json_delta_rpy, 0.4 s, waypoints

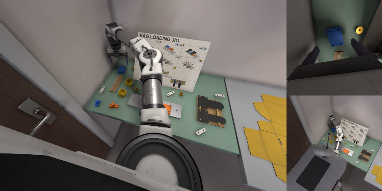R 819 367 891, -1 1 -100, 29 -96 -1, 103. Base. Camera 241 20 1375, 57 16 -81, 27 -96 0

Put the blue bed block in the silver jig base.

{"arm": {"position": {"x": 6.5, "y": -4.6, "z": -57.1}, "grip": 0.64}, "base": {"forward": 0.0, "left": -0.3, "turn_left": 0.0}}
